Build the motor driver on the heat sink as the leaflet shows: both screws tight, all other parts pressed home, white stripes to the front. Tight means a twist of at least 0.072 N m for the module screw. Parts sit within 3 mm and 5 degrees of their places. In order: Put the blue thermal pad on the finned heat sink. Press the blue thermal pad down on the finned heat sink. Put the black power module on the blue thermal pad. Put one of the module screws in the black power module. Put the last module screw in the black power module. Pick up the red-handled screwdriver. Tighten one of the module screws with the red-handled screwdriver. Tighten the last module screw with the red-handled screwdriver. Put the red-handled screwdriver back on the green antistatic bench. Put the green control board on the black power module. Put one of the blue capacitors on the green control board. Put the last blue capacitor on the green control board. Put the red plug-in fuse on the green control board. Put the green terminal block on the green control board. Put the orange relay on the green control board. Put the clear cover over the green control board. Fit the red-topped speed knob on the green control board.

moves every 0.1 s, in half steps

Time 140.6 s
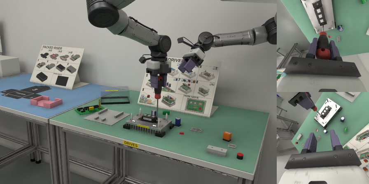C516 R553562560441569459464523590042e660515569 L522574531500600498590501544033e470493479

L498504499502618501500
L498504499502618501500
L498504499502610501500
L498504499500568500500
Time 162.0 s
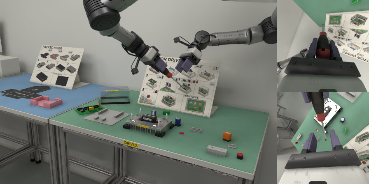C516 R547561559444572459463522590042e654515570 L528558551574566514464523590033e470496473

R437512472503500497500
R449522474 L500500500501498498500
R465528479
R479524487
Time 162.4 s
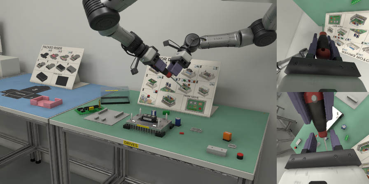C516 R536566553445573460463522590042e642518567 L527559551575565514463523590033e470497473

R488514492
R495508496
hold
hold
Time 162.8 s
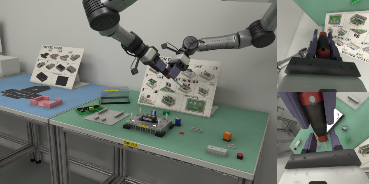C516 R535568552445573460463522590042e641519566 L528558551575565514463523590033e470497473

hold
R500500500500500500474
hold
hold
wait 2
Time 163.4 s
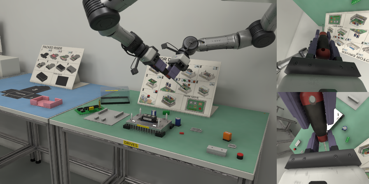C516 R535568552445573460463522591027e641519566 L528558551575565514463523590033e470497473

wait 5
L500500500500500500515
hold
hold
hold
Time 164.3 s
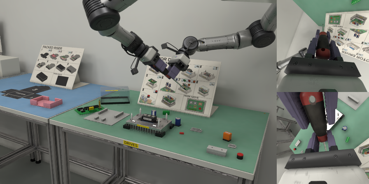C516 R535568552445573460463522590026e641519566 L528558551575565514463523590041e470497473

hold
hold
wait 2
L484484497
L464468493
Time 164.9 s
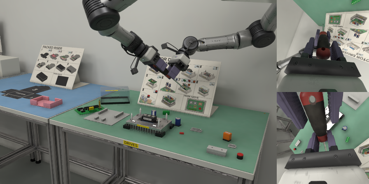C516 R535568552445573460463522590026e641519566 L527557551575565514463523590048e469496472

L447454490
L441448488
L446452492
L460466494e483472486
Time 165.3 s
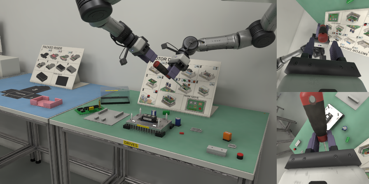C516 R535568552445573460463522590026e641519566 L514547549574565515463523590048e464490467

L480482496
hold
R500500500
L500500500
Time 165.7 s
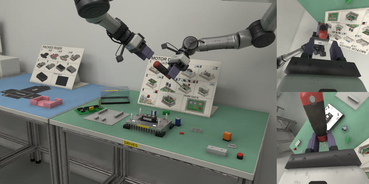C516 R535568552445573460463522590026e641519566 L512545548575565514463523590048e463487466

R504502501500502500500
R528514498504510493500
R557530497509520484500
R588548494513530477500
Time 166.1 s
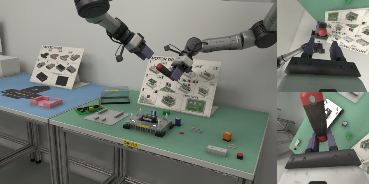C516 R541572552446578467472520594026e646520566 L512544548575565514463523590048e463487466

R606560495515538471500
R613570493514540469500
R611576492512538468500
R607580491509536469500
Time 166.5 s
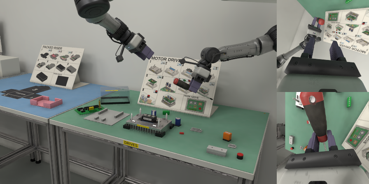C516 R565586550459591490504513599026e663524559 L512544548575565514463523590048e463487466

R605582493508536469500
R603586492506534468500
R599588493503532470500
R588586492502530473500
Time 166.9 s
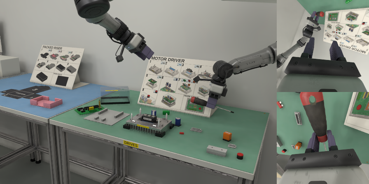C516 R587605549480598501531505595026e672528549 L512544548575565514463523590048e463487466

R574582491500526479500
R544568495500516487500
R515552500
R500534500501500498500
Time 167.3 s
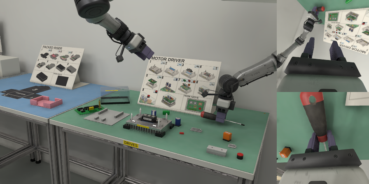C516 R598621548491600503544501590026e671531543 L512544548575565514463523590048e463487466

R498520499
R500510500
R500506500
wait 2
R500500500
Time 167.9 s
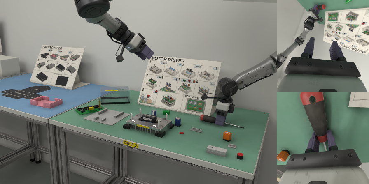C516 R598623548492600504543501590026e670532542 L512545548575565514463523590048e463487466

hold
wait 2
R500500500500500500510
R500500500500500500509
hold
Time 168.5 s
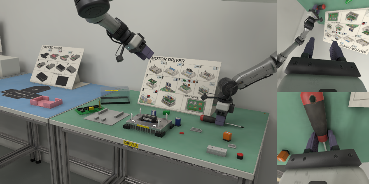C516 R598623548492600504543500590036e670532542 L512544548575565514463523590048e463487466

hold
hold
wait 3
R500474500
R500442500
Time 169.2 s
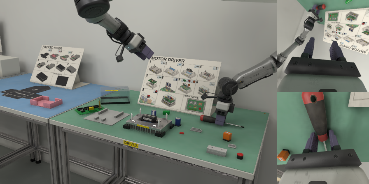C516 R598621547491600504543501590035e671531543 L512544548575565514463523590048e463487466

R501410503
R499388502
R500380500
R500384500500500500500
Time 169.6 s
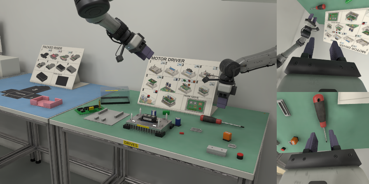C516 R598598548491600504543500590035e679526548 L512544548575565514463523590048e463487466

R500404500
R500430500
R500464500
R500488500
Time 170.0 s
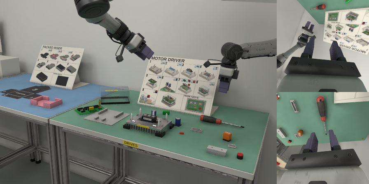C516 R598583548491600504543500590035e682522552 L512544548575565514463523590048e463487466

hold
R500500500
hold
B506503498
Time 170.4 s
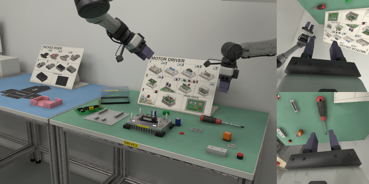C516 R598583548491600504543500590035e682522552 L512545548575565514463523590048e463487466

B516509493
B527517488
B536523485
B544527482
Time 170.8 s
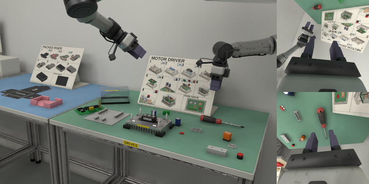C516 R588583555491600504547500588035e674522555 L502545559575565512466523591048e452487476

B549531479
B552535477
B551536477
B549535479
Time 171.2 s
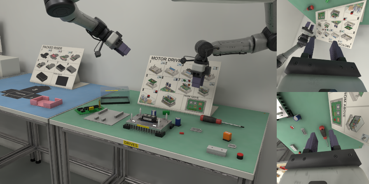C516 R569582568492600505553500585035e656522562 L484544578576565506473523594048e430487499

B544532481
B536528483
B528522486
B519515491
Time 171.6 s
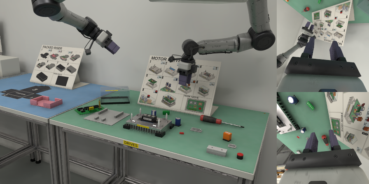C516 R557582577492600505557500582035e642522568 L472544592576565503477523595048e413487516

B509508496
hold
hold
hold
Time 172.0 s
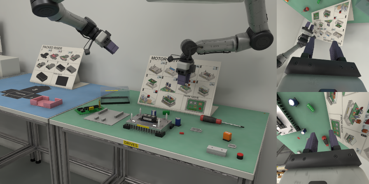C516 R556583578492600505557500582035e640522569 L471545592576565502478523595048e410487519

hold
hold
hold
L489516501498484508497
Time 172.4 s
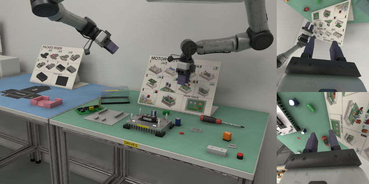C516 R556582578492600505557500582035e640522569 L471545592575566504476523594048e410487519

L479534502495468515500
L469550499491454522500
L460562500489442528500
L456566499487436529500
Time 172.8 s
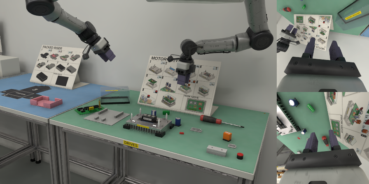C516 R556582578492600505557500582035e640522569 L463557592557579524439521576045e408486514

L454568499485436527500
L454568499482436524500
L456572495478436523500e510510514
L456574493475436521500
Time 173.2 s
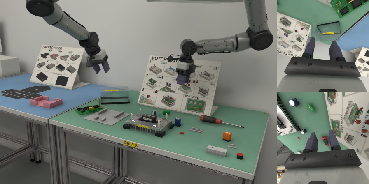C516 R556582578492600505557500582035e640522569 L454572591528591531408516536045e408486515

L456574493471436518500
L457576491471436514500
L457578489470436510500
L460578488469436507500
